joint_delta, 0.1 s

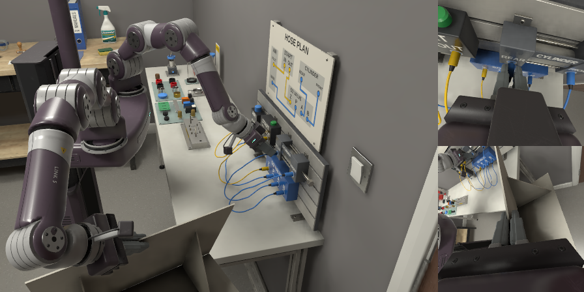R joints 84 50 19 51 -146 -101 -103, 221 -589 309, 49 61 -62, 37 -79 -49, 7. L joints -37 46 21 83 84 -33 -43, 565 -48 189, 70 14 -70, 21 -98 1, 13. Torso joints 820. Base. Camera 367 -1121 847, 2 86 -51, 100 -2 0

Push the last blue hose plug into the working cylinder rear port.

R499500500500501499503493 L513513492483495501490487 B500500500
